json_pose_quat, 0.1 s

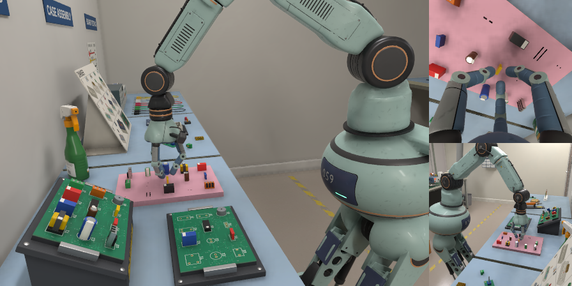R 495 -170 49, 0 0 -100, 100 -8 0, 22, tips 0 -19 146, 16 9 146, -17 10 146. Base. Camera 587 687 400, -25 -92 -31, -96 27 -3
{"arm": {"position": [0.495, -0.170, 0.049], "rotation": [0.001, 0.736, 0.677, -0.001], "gripper": 0.022, "thumb": [0.000, -0.019, 0.146], "index": [0.016, 0.009, 0.146], "middle": [-0.017, 0.010, 0.146]}, "base": [0.000, 0.000, 0.000]}

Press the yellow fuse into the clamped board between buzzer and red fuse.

{"arm": {"position": [0.495, -0.170, 0.037], "rotation": [0.001, 0.736, 0.677, 0.000], "index": [0.016, 0.009, 0.147]}}
